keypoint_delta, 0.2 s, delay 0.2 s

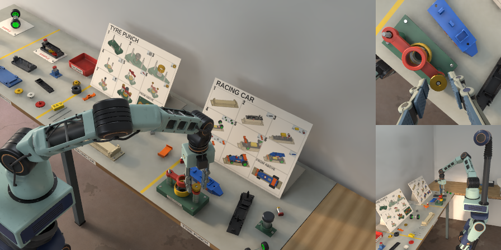R 55 1302 1142, 0 100 0, 95 0 32, 41. Base. Camera 1414, 1 67 74, 100 -2 0

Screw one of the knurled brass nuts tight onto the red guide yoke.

R500500500537500461463500537 B500500500
